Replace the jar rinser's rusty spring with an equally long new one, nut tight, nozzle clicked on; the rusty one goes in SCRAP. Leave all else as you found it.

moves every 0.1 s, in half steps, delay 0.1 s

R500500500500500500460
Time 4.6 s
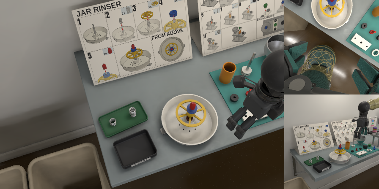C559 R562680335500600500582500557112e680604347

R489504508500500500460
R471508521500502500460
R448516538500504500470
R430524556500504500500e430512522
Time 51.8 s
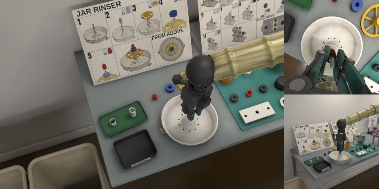C559 R528714361500600500582500557019e644625367

R500404500e513472480
R484414492e495474479
R453442478e460480477
R425476466e427490475
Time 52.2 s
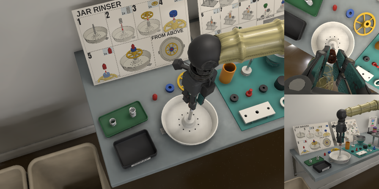C559 R526694360500600500582500557019e646619362

R408504456e408502477
R402520454e401510478
R402524453e402512476
R402524451e404516472
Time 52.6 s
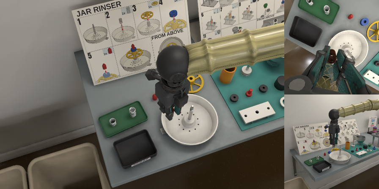C559 R506695350501600500582499557019e627619357

R402522451e406520469
R407532454e407526470
R416548458e416532474
R435558468e434534484
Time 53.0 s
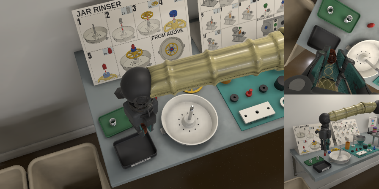C559 R485702339501600500582499557019e606623349

R465556484e462526496
R488542496501500503504e485516503
R498520499
hold
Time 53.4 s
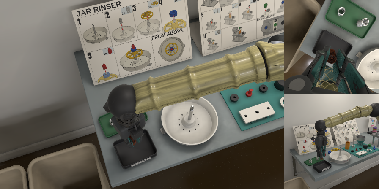C559 R479712336500600500582500557019e595629347

hold
R502500501
hold
hold
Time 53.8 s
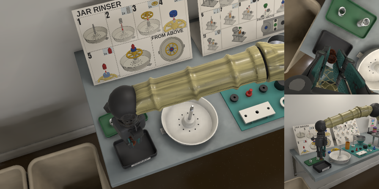C559 R479712336500600500582500557019e595629347

hold
R500522500
R500546500
R498562499e489524512
R500562500e488526514
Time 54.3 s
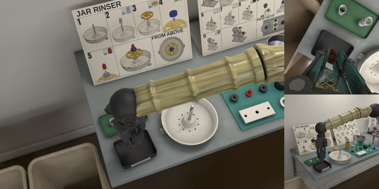C559 R479717336500600500582500557019e595631348

R500554500e491522509
R501544498e492518507
R501524498
R500506500
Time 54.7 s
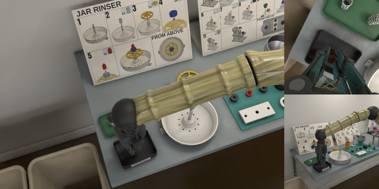C559 R478730336500600500582500557019e592636350

hold
hold
R500502500500500500516
hold
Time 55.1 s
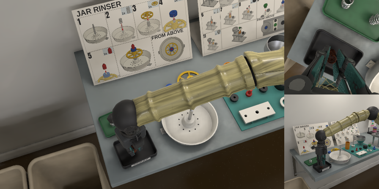C559 R479730336500600500582500557020e592636350

hold
hold
R500482500
R500454500
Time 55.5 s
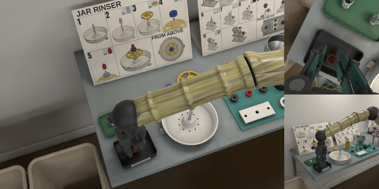C559 R479730336500600500582500557036e592636350

R500434513500500500514
R499428540e516488504
R499446572e515506515
R498474594e508518520
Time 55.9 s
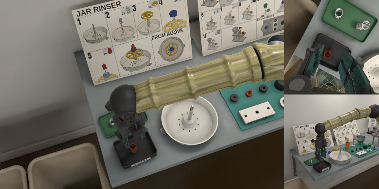C559 R478716342500600500582500558050e595632350

R496492602e501530523
R495498604e497534523
R498510585e494530520
R499528549e493524514
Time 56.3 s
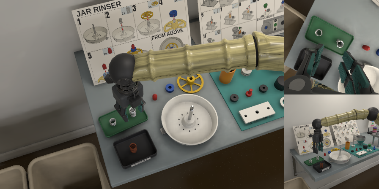C559 R477714364500600500582500557050e596638355

R499530520e494516508
Re496508503
hold
hold
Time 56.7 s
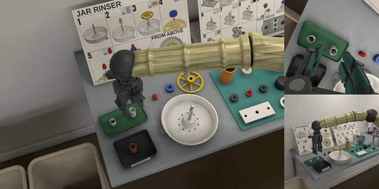C559 R477719369500600500582500558050e595642357

R498500499
hold
hold
R500500500
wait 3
